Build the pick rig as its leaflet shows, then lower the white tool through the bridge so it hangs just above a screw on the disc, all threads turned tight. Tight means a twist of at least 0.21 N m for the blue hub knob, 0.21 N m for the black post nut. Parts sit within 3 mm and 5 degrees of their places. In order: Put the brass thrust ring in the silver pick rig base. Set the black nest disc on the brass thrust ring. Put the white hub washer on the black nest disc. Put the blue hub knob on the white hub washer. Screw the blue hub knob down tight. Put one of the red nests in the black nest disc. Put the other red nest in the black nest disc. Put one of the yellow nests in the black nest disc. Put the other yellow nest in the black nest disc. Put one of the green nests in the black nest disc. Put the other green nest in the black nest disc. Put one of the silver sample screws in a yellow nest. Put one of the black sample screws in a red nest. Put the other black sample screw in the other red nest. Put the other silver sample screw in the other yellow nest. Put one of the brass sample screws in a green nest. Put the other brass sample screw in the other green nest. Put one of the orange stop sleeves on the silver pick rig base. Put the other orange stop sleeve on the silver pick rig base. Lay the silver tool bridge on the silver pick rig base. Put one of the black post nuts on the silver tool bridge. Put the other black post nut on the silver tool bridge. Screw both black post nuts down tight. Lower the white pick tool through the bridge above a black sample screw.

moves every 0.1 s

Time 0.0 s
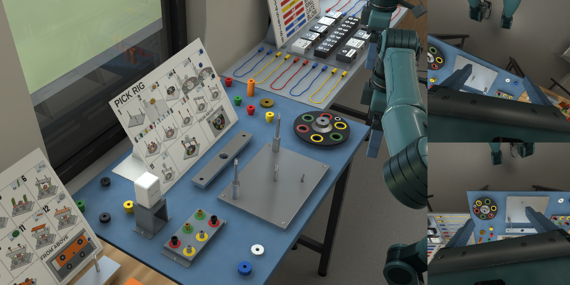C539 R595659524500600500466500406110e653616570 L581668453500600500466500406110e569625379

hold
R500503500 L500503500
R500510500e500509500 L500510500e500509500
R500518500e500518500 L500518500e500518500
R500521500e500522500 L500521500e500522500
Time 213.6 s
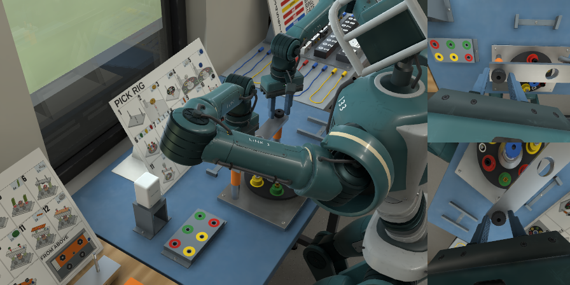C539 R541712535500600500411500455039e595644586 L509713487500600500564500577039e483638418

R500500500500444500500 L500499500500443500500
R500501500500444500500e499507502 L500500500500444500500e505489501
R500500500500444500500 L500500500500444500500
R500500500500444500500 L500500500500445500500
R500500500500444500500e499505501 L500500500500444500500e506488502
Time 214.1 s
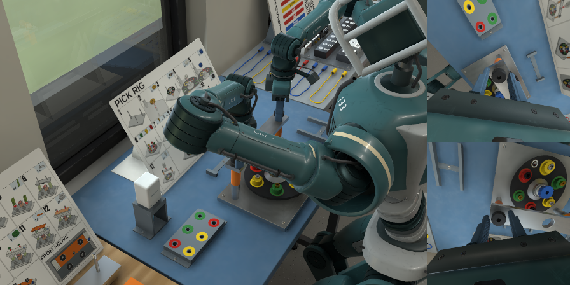C539 R541712535500600500494500400039e594648588 L509712487500600500466500594039e486633419

R500500500500447500500 L500500500500447500500
R500500500500467500500 L500500500500467500500
R500500500500488500500 L500500500500488500500
hold
R500500500500500500476 L500500499500500500476
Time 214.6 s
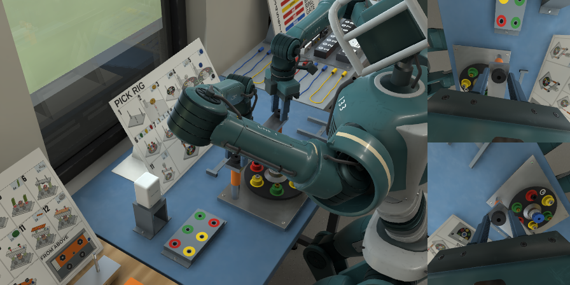C539 R541712535500600500543500410039e594649588 L509713487500600500424500565039e487629420

hold
L500500500
hold
R500500500500504500500 L500500500500504500500
R500500500500523500500 L500500500500524500500
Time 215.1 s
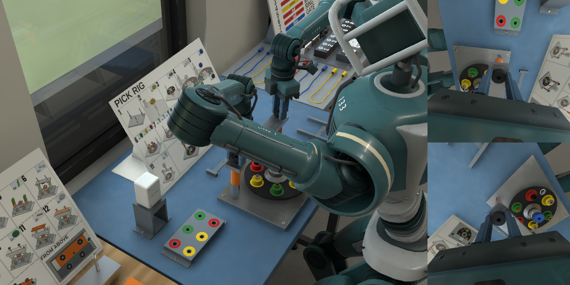C539 R541712535500600499541500409028e594649588 L509713487500600500425500567028e487629420

R500500500500544500500e500493498 L500500500500544500500
R500500500500554500500 L500500500500554500500
R500500500500556499500 L501500500500556500500
R500500500500556499500e499493498 L501500500500557500500e496509499
R500500500500556500500 L501500500500556500500
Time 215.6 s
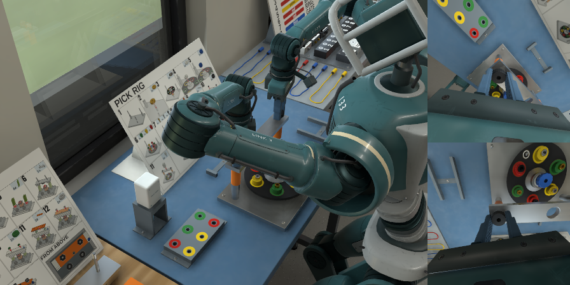C539 R541713535500600500461500408028e595646587 L509713487500600501499499600028e484635419

R500500500500557500500 L501500500500557500500
R500500500500557500500e501490497 L501500500500557500500
R500500500500557500500 L501500500500557500500
R500500500500557500500 L501500500500556500500e498506500
R500500500500556500500 L501500500500556500500
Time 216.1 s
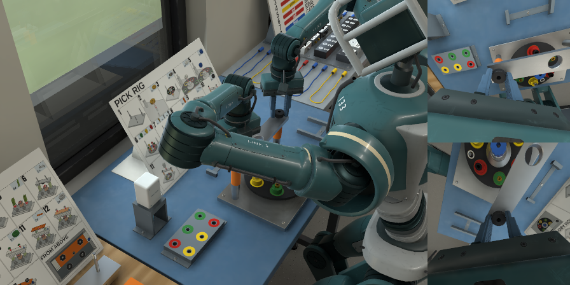C539 R541713535500600500400500498028e595642586 L509713487500600500591499542028e482640418

R500500500500556499500 L501500500500557500500
R500500500500557499500e499490496 L501500500500557500500
R500500500500556500500 L500500500500556500500
R500500500500557500500 L500500500500557500500e498505499
R500500500500557500500 L500500500500557500500
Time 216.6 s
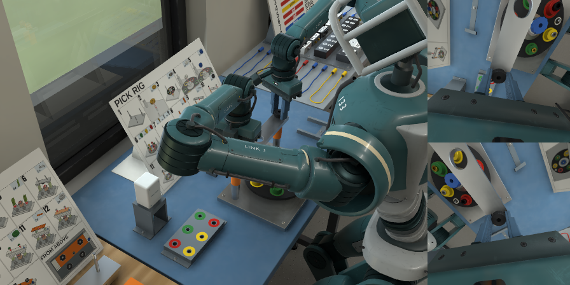C539 R541713535500600500448500585028e595638584 L509713487500600500582500442028e481644418

R500500500500556499500e499490495 L500500500500556500500
R500500500500556499500 L500500500500556500500
R500500500500556500500e500488494 L500500500500556500500
R500500500500557500500 L500500500500556500500
R500500500500556500500 L500500500500556500500e499504499
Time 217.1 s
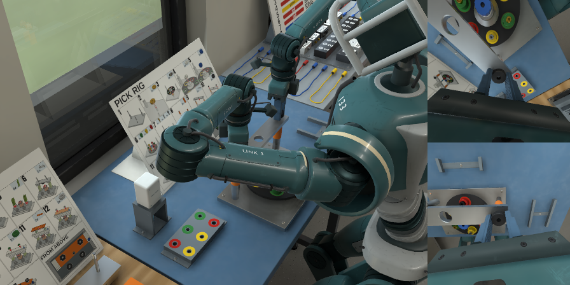C539 R541713535500600500547500588028e595632581 L509713487500600500492500400028e480648418

R500500500500556500500e500487492 L500500500500556500500
R500500500500556500500 L500500500500557500500
R500500500500556500500 L500500500500556500500
R500500500500556500500 L501500500500556500500
R500500500500557500500e499485489 L501500500500557500500e499504500
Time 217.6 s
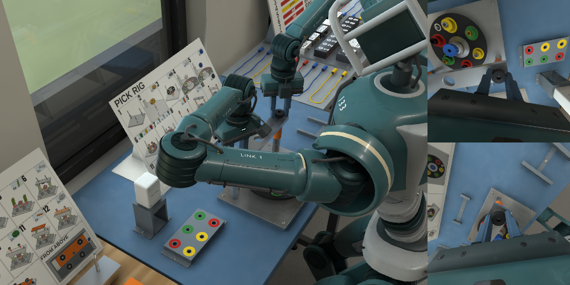C539 R541713535500600500599500515028e595626577 L509713487500600500415500447028e479652417

R500500500500557500500 L501500500500557500500
R500500500500553500500 L501500500500553500500
R500500500500533500500 L501500500500533500500
L501500500500513500500
hold
